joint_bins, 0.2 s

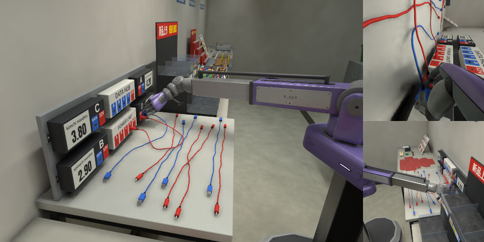R joints 49 84 272 58 -68 -148, 715 -535 898, 69 -35 -63, 43 90 -3, 0, tips 19 35 105, 19 59 104, 7 32 70, -8 29 64, -17 31 57. Torso joints 618. Base. Camera 779 632 1354, -19 -90 -39, -98 20 2

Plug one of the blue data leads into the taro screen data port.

128 128 127 128 128 128 0 128 123 129 128 131 130 128 128 128 128 128 128 128 128 128 128 128 128 128
